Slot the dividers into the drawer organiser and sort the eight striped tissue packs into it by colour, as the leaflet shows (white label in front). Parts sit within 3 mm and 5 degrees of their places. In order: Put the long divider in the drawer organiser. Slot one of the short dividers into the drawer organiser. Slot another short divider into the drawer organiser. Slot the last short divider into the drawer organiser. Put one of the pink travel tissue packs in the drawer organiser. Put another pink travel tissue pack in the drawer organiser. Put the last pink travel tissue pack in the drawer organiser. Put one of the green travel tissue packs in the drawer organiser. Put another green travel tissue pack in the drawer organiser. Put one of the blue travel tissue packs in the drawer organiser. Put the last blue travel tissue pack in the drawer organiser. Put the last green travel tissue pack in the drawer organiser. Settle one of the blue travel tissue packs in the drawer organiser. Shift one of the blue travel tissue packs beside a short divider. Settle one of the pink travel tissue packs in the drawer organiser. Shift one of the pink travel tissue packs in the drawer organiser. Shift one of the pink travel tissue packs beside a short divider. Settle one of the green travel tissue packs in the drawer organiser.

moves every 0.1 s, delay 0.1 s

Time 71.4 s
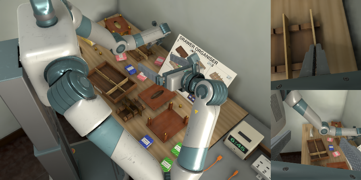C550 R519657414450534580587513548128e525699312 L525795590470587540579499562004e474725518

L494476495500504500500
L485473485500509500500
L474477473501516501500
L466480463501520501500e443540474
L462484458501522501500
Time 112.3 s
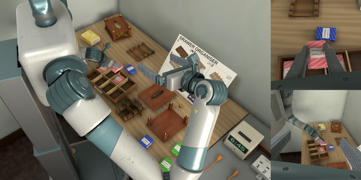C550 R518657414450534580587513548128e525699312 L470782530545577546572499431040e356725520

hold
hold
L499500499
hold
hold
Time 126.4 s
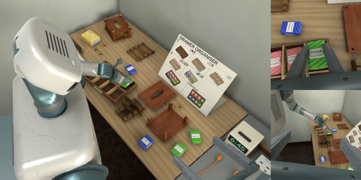C550 R541657329451534581587513547128e546699226 L490784503544578545571500430040e380706463

hold
hold
L500502501495501504500
L501506502490502509500
L502512503487502512500
L502516502487501512500
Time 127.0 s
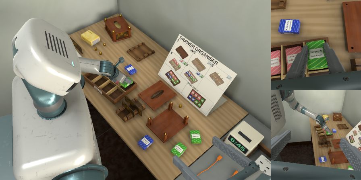C550 R540657329452534581587513547128e546699226 L491786504538584537570500429040e385701471

L501515502489500510500
L500511501492500508500
L499506500
hold
hold
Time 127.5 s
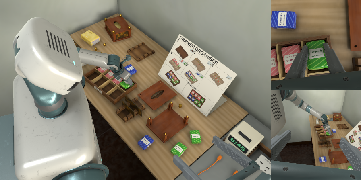C550 R541657329451534581587513547128e546699226 L491791505529592528570500429040e393698478

hold
hold
L500499499500500500514
hold
hold
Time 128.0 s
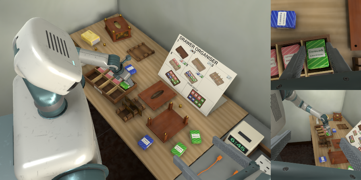C550 R541657329451534581587513547128e546699226 L491792505529592528570500429054e393698478

hold
L500497499
L503490499
L509481498501500499503
L525475495
L540473490502500498504
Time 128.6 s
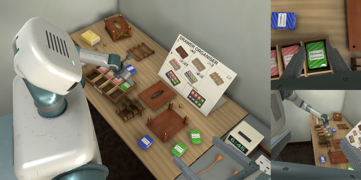C550 R540657329451534581587513547128e546699226 L493788504529591528570500429057e394697479

L552471482503500497500
L554470475504500496500
L553468468504500496500
L550468463504500496504
L547469458504500496500e543530490
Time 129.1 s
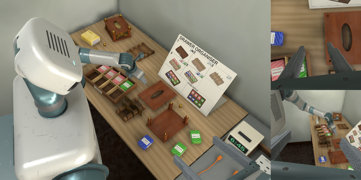C550 R541657329451534581587514547128e546699226 L513777497533589532570500429058e406706478

L545471455503500496500e546530487
L543473452503500496500e548531484
L542474451503500496504e550531479
L540476448504500496500e552531475
L539477446504500496500e553529472
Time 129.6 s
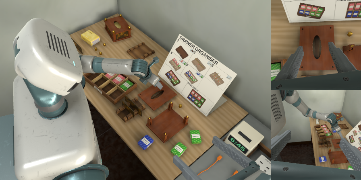C550 R541657329451534581587514547128e546699226 L534764475538585537571500429066e429722470

L536481444504500496500e553527469
L535483442503500496504e553525465
L532488440503500496500e551524462
L531491439503500496500e549522459
L527497438504500497500e544520456
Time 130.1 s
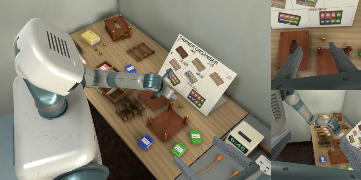C550 R541657329451534581587513547128e546699226 L548757453542581541571500429070e447731458

L525502437504500497500e539518454
L521509436504500496500e531517453
L517517437503500496500e523517453
L512525440503500496500e514516454
L508532443503500496500e506515456
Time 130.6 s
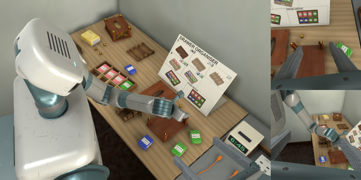C550 R541657329451534581587513547128e546699226 L560760423546576547571500430070e464741434

L502540447503500496500e498513460
L498545452503500496500e493512464
L493550459503500496500
L491550466503501496500
L490544473502501497500
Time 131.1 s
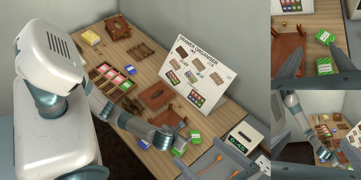C550 R541657328451534581587513547128e546699226 L561776403549571550572500430070e462745421

L492533481502501498500
L495519489
L497509496
hold
hold
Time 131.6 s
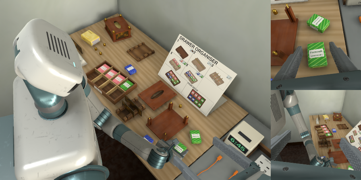C550 R541657328451534581587513547128e546699226 L558790395552568552571500430070e457748414

hold
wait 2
L498499502
hold
hold
L499499501
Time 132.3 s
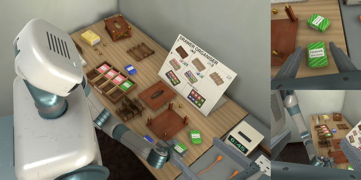C550 R541657328451534581587513547128e546699226 L558790395552568552571500430070e457748414

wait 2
L502506504e504499504
L504512507e505498504
L504517507e504499503
L503517504e502499500
L500512502
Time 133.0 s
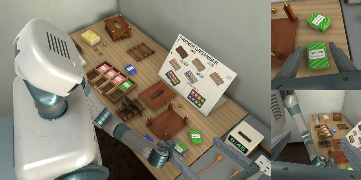C550 R541657329451534581587513547128e546699226 L559794397551568552571500430070e458747415

hold
hold
hold
L499499501499500500469
hold
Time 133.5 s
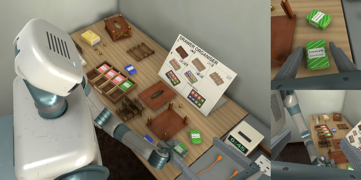C550 R541657328451534581587513547128e546699226 L559796397552568552571500430070e458747415

hold
hold
L499494501
L500483503
L501469509
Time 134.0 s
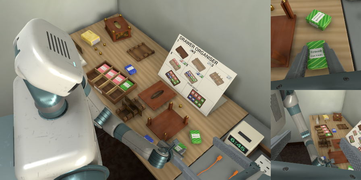C550 R541657328451534581587513547128e546699226 L559796397552568551571500430039e458747415

L503456519e508495517
L502448528499500501500e509493525
L501444535e510491530
L496445541e506490533
L491448545499499501500e502488536
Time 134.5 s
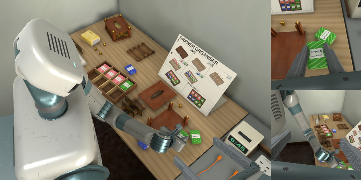C550 R541657329451534581587513547128e546699226 L560774409551570550571499429039e460745426

L486453549499499501500
L480459552499499501500
L475465555499500501500
L470471557499500501500e474482547
L466478557e467479549
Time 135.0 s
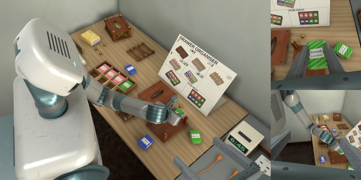C550 R541657328451534581587513547128e546699226 L552756431550572549571499429039e454738444

L462485557500499501500e459477548
L459491556499499502500e452474546
L455497554e445470544
L453502552499500501500
L451507550499500501500
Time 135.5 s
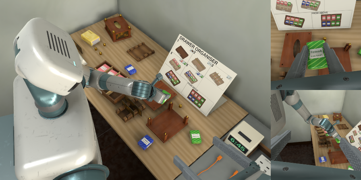C550 R541657329451534581587513547128e546699226 L535753455548573548571499430039e432726465

L450510548
L449514545499500502500
L448518541e441445530
L447522538
L445525535499500501500
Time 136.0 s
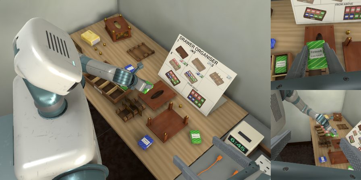C550 R541657329451534581587513547128e546699226 L513760475547575547571500429039e405704479

L444527532
L443529528499500502500
L443532523
L444534517499499502500e472470499
L444536510
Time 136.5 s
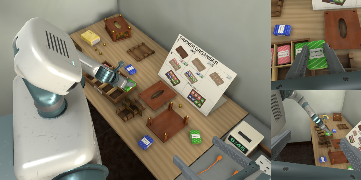C550 R540657329451534581587513547128e546699226 L492772486546576545571500429039e390686483

L450533504499500501500
L459528499499500501500
L473518497
L486509497
hold
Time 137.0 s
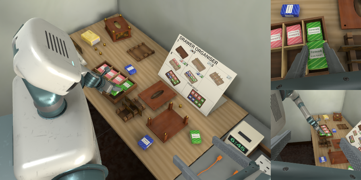C550 R540657329451534581587513547128e546699226 L474785488545578544571499429039e378682478

hold
hold
hold
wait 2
L500498498
hold
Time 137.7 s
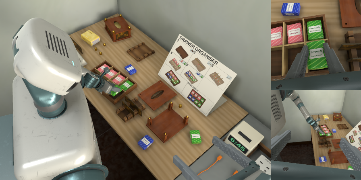C550 R540657329451534581587513547128e546699226 L474785488544578544571499430039e378682477

hold
hold
L500503500496500504500
L502506501491500509500
L503511503488501512500
L503515503487501513500
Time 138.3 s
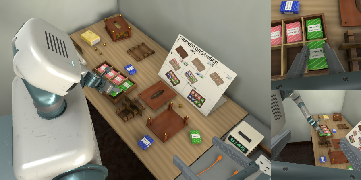C550 R540657329451534581587513547128e546699226 L474785487541581541571500430039e381680481

L501515502489500511500
L500511501492500508500
L498506500
L499502499
L499500499
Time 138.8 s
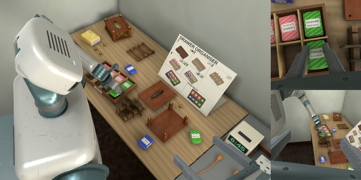C550 R541657329451534581587513547128e546699226 L475791489529591529571500429039e393676489

hold
hold
hold
L499499499500500500515
hold
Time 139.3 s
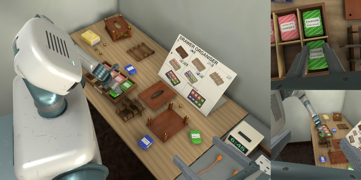C550 R541657329451534581587513547128e546699226 L475792489528592528571500429039e393676489

L499499499
hold
L500497499
L503488499
L509478499501500499503
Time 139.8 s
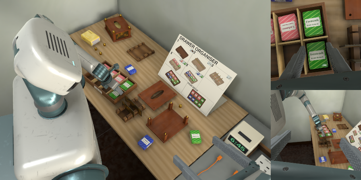C550 R541657329451534581587513547128e546699226 L475791488528592528571500429054e393675489

L523469497502500498500e512490509
L537465493503500497500
L548462486504500496500
L551462478504500496504
L550465469505501495500
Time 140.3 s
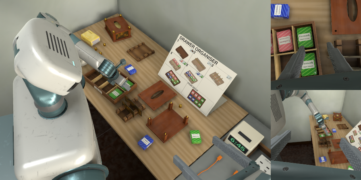C550 R541657329451534581587514547128e546699226 L491776485532589532571500429061e398679490

L548468463505501495503
L545473456505501495500
L543476451505500495500
L539482446504500495500e538567467
L536486443504500495505e541564463
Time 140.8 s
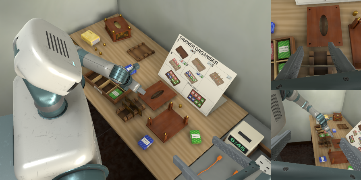C550 R540657329451534581587513547128e546699226 L508766468538585538570500429064e406700483

L531492440505501495500e541560458
L527498437505501495500e539558452
L521504436505501495500e533554448
L516510436504500495500e527548446
L510518437504500495500e518541446
